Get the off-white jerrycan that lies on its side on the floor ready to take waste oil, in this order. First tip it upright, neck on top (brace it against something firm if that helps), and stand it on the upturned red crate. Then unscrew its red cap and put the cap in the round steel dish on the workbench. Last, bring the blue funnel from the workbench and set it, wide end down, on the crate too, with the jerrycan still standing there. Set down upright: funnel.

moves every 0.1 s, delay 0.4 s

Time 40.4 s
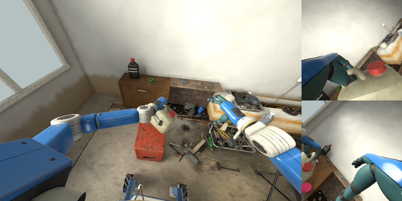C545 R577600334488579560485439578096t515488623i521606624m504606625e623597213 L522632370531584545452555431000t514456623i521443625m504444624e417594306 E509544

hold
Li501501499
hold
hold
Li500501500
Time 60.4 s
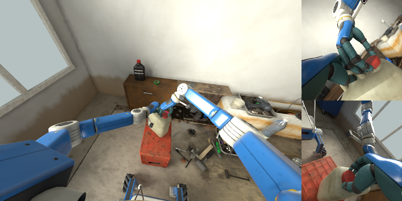C545 R525646363500600500401500483036t516521624i521572625m504571625e579587296 L514648377534584542448555434000t514457623i521445624m504444625e414599301 E509544

Rt500499500i500501500m500501500 Li499501500
Rt500498500i500503500m500502500 Lt502496499
Rt500496500i500504500m500504500
Rt500495500i500506500m500506500
Rt499496500i500504500m500506500
Rt499499500i500501500m501505500
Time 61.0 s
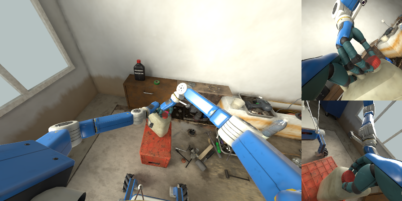C545 R525646363500600500402500481038t516519624i521572625m504572625e579587296 L514648377534584543448555435000t514457623i521445624m504444625e414599301 E509544

Rt499499500i500502500m501506500
R500491499t499498500m501507500 Lt501496499
R499481499
R499480499500516500500t500499500i500501500m500505500
R499488500500539500500e536507480 Li500502499
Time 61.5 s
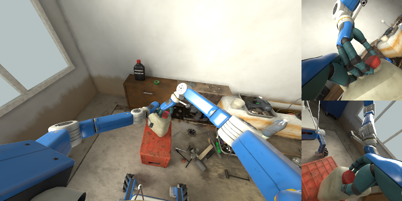C545 R525646363500600500402500481049t516514624i521578625m504578625e579587296 L513648377534584543448555435000t515456623i521444625m504444625e414599301 E509544

R501496499500552500500e541512473
R501497500501553500500e531514474
R499496501501552501500
R499495502500552501500m498501500
R500495503500552501500 Lt501497499
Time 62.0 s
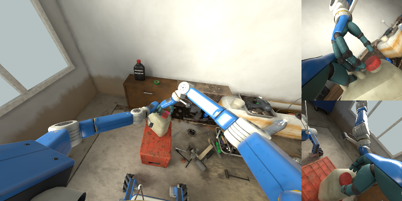C545 R525642362501600500400501504054t515513624i521580625m505584625e587588293 L513648377534584542448555435000t515456623i521444625m504444625e414599301 E509544

R504495505501556500500 Li501504499
R503495506501561500500 Li501505499
R500498502500562500500m498500500 Lt500499500
R500499501500561500500m500497500 Li500504499
R501498500500562499500 Lt499500500i499504499
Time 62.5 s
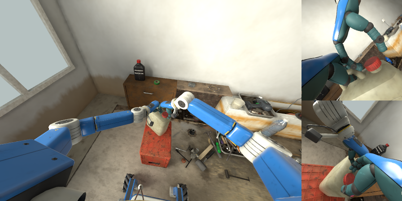C545 R524642361501600499438501579052t515513624i521580625m507580625e596594283 L514648378534585541448553433000t515455623i521442625m504444625e415597303 E509544

R501499499500559499500 Li499504499
R500503499500541499500
R501508499 Lt500499500
R502510499500504499500
R501511499
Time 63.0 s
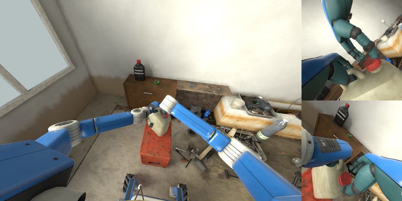C545 R525641363499600500536501593053t515513624i521580625m504582625e578605284 L514648377534584542448554434000t515456623i522444625m504444625e414599301 E509544

R500507499
hold
Li499503499
Rt500505500i500495500m500495500
Rt500512500i500488500m500488500 Lt500499499
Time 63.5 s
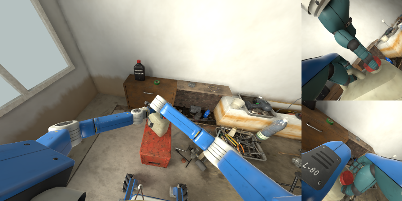C545 R525645363500600500567500574053t515513624i521580625m504581625e568607285 L514648377534584543448555435000t515456623i522445625m504444625e414599301 E509544

Ri500488500m500488500
Rt500507500i500497500m500493500 Li500503498
Rt501509498i499495498m500501499
Rt502523494i499487496m500498498
R500499499500498500500t502525493i499484496m500496498
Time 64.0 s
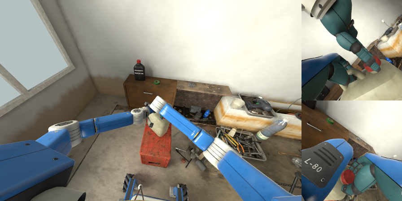C545 R525646363500600500567500574043t515517625i521575625m504576625e568607285 L514648377534584542448555435000t514456623i521445625m504444625e414599301 E509544

R500498499500479500500t502520495i499485497 Lt501499500
R501498500500457500500t502523494i499481496m501491498e542495492 Li500502500
R502498499500444500500 Lt501499500
R501498499500441500500t502527492i499478494m501490497
R500499498500439501500t503530490i499477493
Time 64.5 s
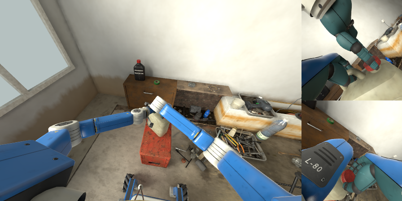C545 R525646363500600500566500575036t515522624i521574625m504573625e568607285 L514648377534584542448554435000t514456623i521445624m504444625e414599301 E509544

R500499499499439501500t503532489i499476493m500490497 Lt501498500
R500499499499443501500 Li500501500
R501499499499449501500
R501500499500451500500e504473518 Lt501497499
R500500499500451500500
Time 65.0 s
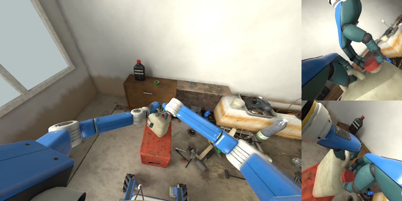C545 R525646363501600500484500599035t515522624i521573625m504571625e589602281 L514648377534584543448555435000t514457623i521446624m504444625e414599301 E509544

R499500500499451500500 Lt500496499
R499500500499447500500 Li500501499
R499500499499446500500 Lt500496499
R499497499500460500500
R500495498
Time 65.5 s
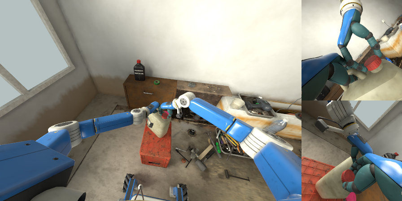C545 R525646363501600501413500550035t516522624i521573625m503571625e596589287 L513648377534584542448555435000t515457623i521445625m504444625e414599301 E509544

R501494498500495499500
R501495498
R500496499t501532489 Lt500497498
hold
R500497500t501531490i500477494m501491497
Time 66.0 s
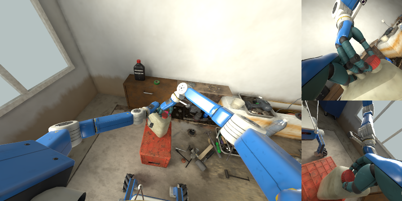C545 R525645363499600501402499482035t516522624i521573625m503571625e581584297 L514648377534584542448555435000t515456623i521444624m504444625e415599301 E509544

Rt502523494i500482496m501493498
Ri499483496
Rt503522494 Lt501498499
hold
R500495499
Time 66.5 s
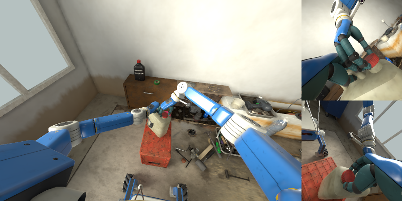C545 R525644363500600500402500481035t514522624i521573625m503571625e581584297 L514648377534584543448555435000t514456622i521445624m504444625e414599301 E509544

R500485499 Lt501498500
R503474497 Li500501500
R510464493 L498499499i500501500
R517459489e528485494 L496499499i500501500
R522457486500502501500t503525493i499483495 L495500499i500501500
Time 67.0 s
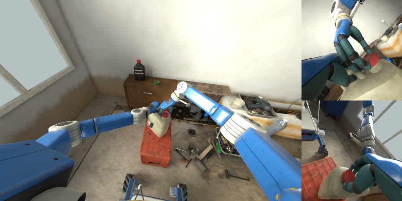C545 R525644363500600500402500481036t514521624i521573625m504571625e581584297 L514648377534584543448555435000t515456622i521445624m504444625e414599301 E509544

R524461485501505502500t503528492i499480495m501491498 L495500500
R523467485502509504500t504531490i499479494m501490497 L495500500t500498500
R520474487503512505500 L496500500
R517480488503515506500t503524494i499484496m500493498 Li499502499
R517483489504517507500t503523494
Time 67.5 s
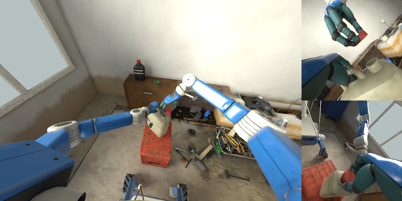C545 R530627359500600501402500482035t514521624i521572625m504572625e592578295 L512649377534584543448555435000t515456623i521444625m504444625e413599301 E509544

R516485489505518508500
R516484489505518508500t502523494 Lt500500499
R516484489505518508500 Li500503499
R516484489505518507500e525497467
R516485489505518507500e523496466
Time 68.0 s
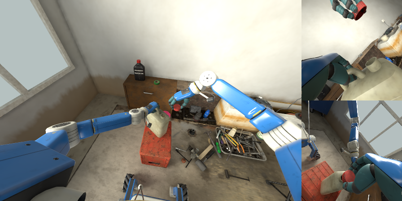C545 R540615353492599507400492503035t515521624i522572625m503572625e609577283 L511649377534584543448555435000t515455623i521444625m504444625e412599300 E509544

R515485489505518507500t502525493i499483495m501492497e521494466
R515485489505518508500t502528492i499481495m501491497
R515484489505518508500t502525493i499483495m501492497 Lt501499500
R516485489505518507500
R515485489505518507500t502526492i498483495
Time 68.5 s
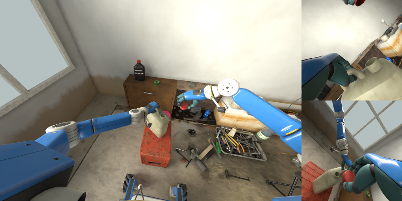C545 R548607349484597520408478533035t515521624i522572625m503572625e622577266 L511649377534584543448554435000t514456622i521445624m504444625e412599300 E509544

R515485489505518507500t502525494i498484496
R514485489505517508500t502528492i498482495m501491497 Li501502499
R514484489505517508500 Lt501500500
R514484489505518507500t502523494i499485496m501493498
R514485489505518507500 Li500502500
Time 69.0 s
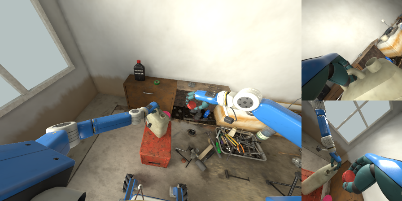C545 R555600344480592534427463557035t515521624i522571625m503572625e631573249 L511649377534584543448555435000t515456622i521445624m504444625e412599300 E509544

R514485489505518507500 Lt500500501
R514485490505518508500t502526492i499483495m501492497
R514484490505519507500t502525493i499484496m501492498 Li499502500
R514485490505519507500t502528492i499482495m501491497 Li499502499
R512487491504516506500t502531490i499479494m501490497
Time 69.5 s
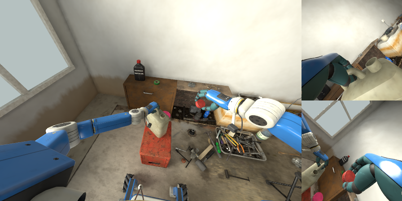C545 R563593339481586548452450572035t515521624i521571625m504572625e633574234 L511649377534584543448555435000t515456622i522445624m504444625e412599300 E509544

R507492494503509504500t503532489m501489496
R502496498501503501500t502531490m501489497
Rt502523494i499484496m501492498 Lt500501500
R499499500i499485496
Li499503499
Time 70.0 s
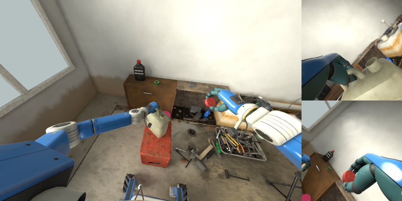C545 R570586335487579559482439577035t515522624i521571625m504572625e628589224 L511649377534584543448555435000t515456623i521444625m504444625e412599300 E509544

hold
hold
R498499500
Lt501501500
Li500502499
hold
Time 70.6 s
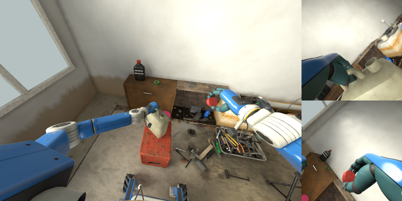C545 R571585335488579560485438577035t515521624i521571625m504572625e627591224 L511649377534584543448554435000t514456623i521445624m504444625e412599300 E509544

hold
L499497499i501502499
L499496499t501507500i501497500m500495500
L500495500t500523501i501485501m500486501
L501494500t500526500m500486500
L500495500t500526500i500489501m500490500
L500497500t501522500m500496500
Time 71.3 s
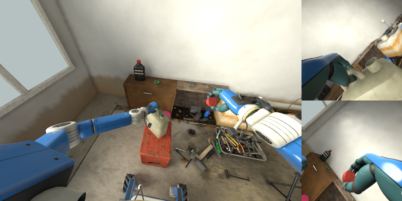C545 R570585335488579560485439577035t515521624i521571625m504572625e627591224 L510649377534584542448554435000t514457623i521445624m504444625e412599300 E509544

L500498500t501518501i499498500
L500498499t501515502
L500498499t502510502
L499497498t502508502
L496491494t501505502
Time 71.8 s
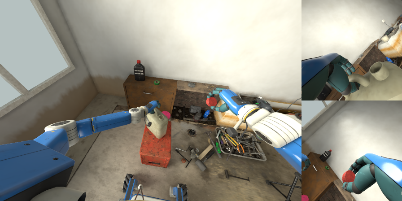C545 R570585335488579560485438577035t515521624i521571625m504572625e627591224 L511646378534584543448555435034t514479622i522430625m504430625e412598302 E509544

L493483490t501502501
L490475488t500494501
L488471486t499489500
L484464483t499489499e475474499
L480458480500499500500e471469497
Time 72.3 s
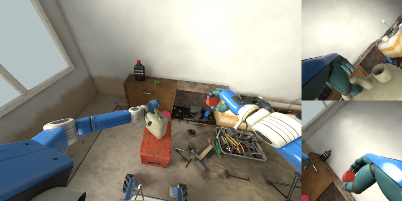C545 R570585335488579560485439577035t515521624i521571625m504572625e627591224 L510644377534584542447554435045t516489624i521429625m504429625e410596302 E509544

L474456481501498499500e469469492
L469459483501497499500t500499500e467470486
L465460484502497499500e467469482
L464461485502496499500e468468479
L464462485502496499500e470466477
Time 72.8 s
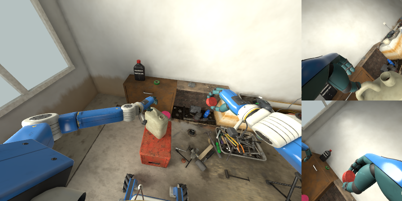C545 R570585335488579560485439577035t515521624i521571625m504572625e627591224 L503629369534584543448555434034t515478624i521429625m504429625e399585301 E509544

L464460486501496499500
L464461486501496499500
L464460485502496498500
L464461485502496498500
L464461485502496499500
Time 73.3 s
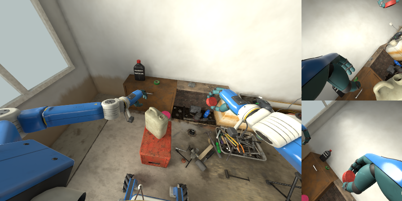C545 R570585335488579560485438577035t515522624i521571625m504572625e627591224 L487609362532582547453557433033t515477624i521429625m504429625e383569292 E509544

L463461486502496499500
L466463486502497499500
L478475491501498500500
L492489496500499500500
hold
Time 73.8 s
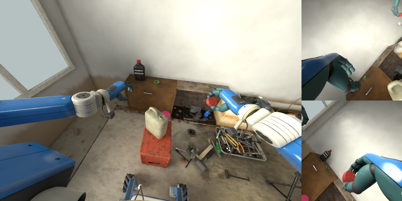C545 R570585335488579560485439577035t515522624i521571625m504572625e627591224 L469589355531580552459560432033t515477624i521429625m504429625e372547275 E509544

hold
hold
hold
hold
L499500499
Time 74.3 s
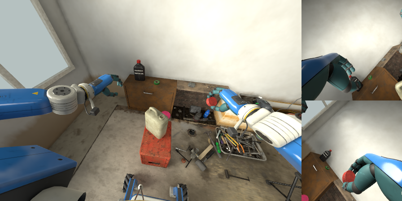C545 R570585335488579560485439577035t515522624i521571625m504572625e627591224 L460579351530579554462562431033t515477624i521429625m504429625e371530263 E509544

hold
hold
hold
R500498499 L500497499
R500495499e499498500 L500495499e500495500
R500491499e499494500 L500491499e500491501
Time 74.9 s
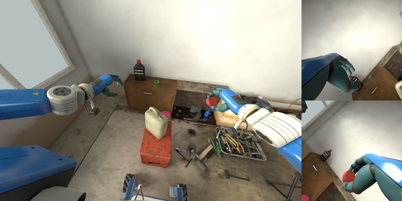C545 R570585335488579560485439577035t515522624i521571625m504572625e627591224 L459580351530579554462562431033t515477624i521429625m504429625e371530263 E509544

R500486499e499489500 L500486499e500488501
R500483499e500484500 L500483499e500485500
R500479499e500480500 L500479499e500481500
R500476499e500478501 L500475499e500478500
R500472499e501475502 L500472499e500475499
R500471499e501475502 L500472499e501475499
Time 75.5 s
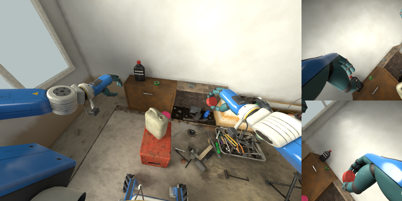C545 R570585335488579560485439577035t515522624i521571625m504572625e627591224 L459580351530579554462562431033t515477624i521429625m504429625e371530263 E509544

R500474499e501476501 L500474499e500476500
R500475499e500477501 L500475499e500477500
R500476499e500478500 L500476499e500478500
R500477499e500478500 L500478499e500479501
R500478499e500478500 L500478499e500480501
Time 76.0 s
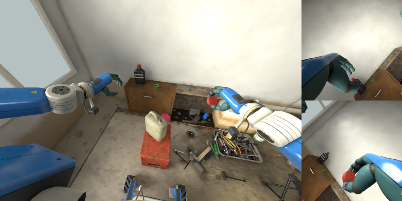C545 R570583335488579560485438577035t515522624i521571625m504572625e627590225 L459578351530579554462562431033t515477624i521429625m504429625e371529263 E509544

R500479499e500479500 L500478499e500480501
R500478499e500479500 L500477499e500479500
R500478499e499480500 L500478499e500480501
R500476499e500478501 L500477499e500479500
R500476499e500478501 L499477499e500479500
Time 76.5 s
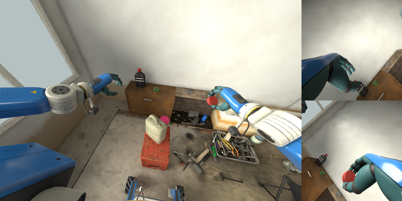C545 R570583335488579560485439577035t515522624i521571625m504572625e628590225 L459578351530579554462562431033t515477624i521429625m504429625e371529263 E509544

R500477499e500478500 L500477499e500479500
R500478499e499479500 L500478499e500479501
R500477499e500478500 L500476499e500478501
R500476499e500478500 L500476499e500478500
R500477499e500478500 L500477499e500479500
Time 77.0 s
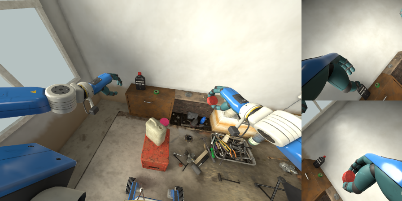C545 R570583335488579560485439577035t515522624i521571625m504572625e628590225 L459578351530579554462562431033t515477624i521429625m504429625e371528263 E509544

R500478499e500479500 L500478499e500480501
R500477499e500478500 L500477499e500479500
R500476499e500478501 L500476499e500478500
R500477499e500478500 L500477499e500479500
R500477499e500479500 L500477499e500479500
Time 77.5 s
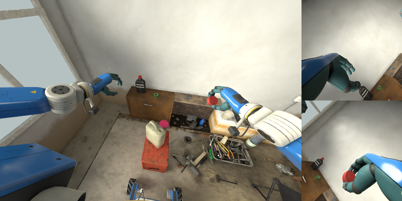C545 R570583335488579560485439577035t515522624i521571625m504572625e628590225 L459578351530579554462562431033t515477624i521429625m504429625e371528263 E509544

R500478499e500479500 L500478499e500480500
R500478499e500479501 L499477499e500479500
R500478499e500479500 L500478499e500480500
R500478499e500479500 L500478499e500480501
R500478499e499479500 L500478499e500480501
